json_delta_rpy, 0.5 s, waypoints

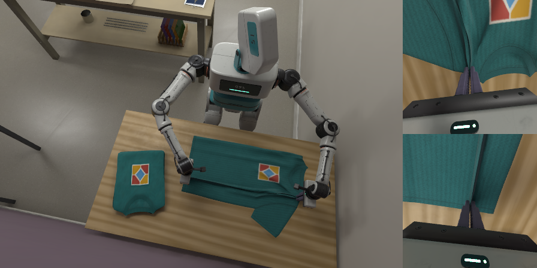R 571 -191 21, -1 0 -100, 100 1 -1, 4. L 569 430 20, 0 0 -100, -100 -1 0, 5. Base. Camera 858 -58 1384, -38 -7 -92, -19 98 0

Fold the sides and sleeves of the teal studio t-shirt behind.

{"right": {"position": {"x": -12.9, "y": -1.0, "z": 31.5}, "rotation": {"roll": -0.4, "pitch": 2.2, "yaw": 0.0}, "grip": 0.00}, "left": {"position": {"x": -14.9, "y": 1.0, "z": 30.7}, "rotation": {"roll": 0.0, "pitch": 2.3, "yaw": 0.1}, "grip": 0.00}, "base": {"forward": -0.1, "left": -0.1, "turn_left": 0.0}}
